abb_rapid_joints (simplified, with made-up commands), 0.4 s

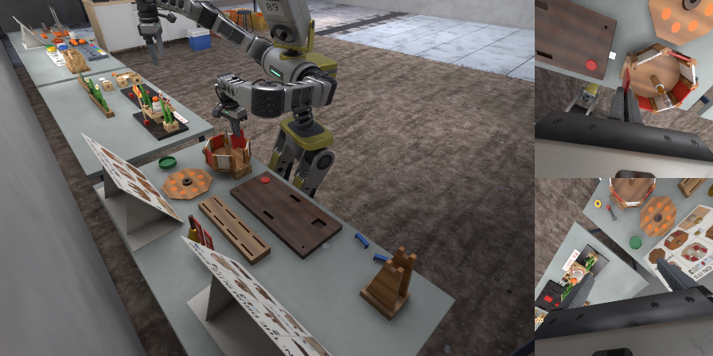R joints 127 26 -104 57 117 -110 52, 510 -210 472, 0 0 -100, 34 94 0, 110. L joints 104 28 -100 120 105 -80 -71, 314 57 223, -10 -2 -100, 34 -94 -2, 4. Torso joints 437. Base. Camera 623 1008 800, -32 -70 -63, -90 43 -1
T_ROB_R: MoveAbsJ [127.1,26.0,-104.4,57.1,117.0,-110.1,51.8], v10, fine, tool0;
T_ROB_R: g_MoveTo 110.0;
T_ROB_L: MoveAbsJ [104.2,28.4,-100.4,120.2,104.6,-79.7,-71.0], v10, fine, tool0;
T_ROB_L: g_MoveTo 3.9;
Set_torso [436.9];
Set_base [0.0,0.0,0.0];

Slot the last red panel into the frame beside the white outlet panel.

T_ROB_R: MoveAbsJ [127.1,26.1,-104.3,57.2,117.0,-110.1,51.8], v10, fine, tool0;
T_ROB_L: MoveAbsJ [100.4,24.6,-102.6,119.0,100.3,-76.3,-74.3], v100, fine, tool0;
T_ROB_L: g_MoveTo 0.0;
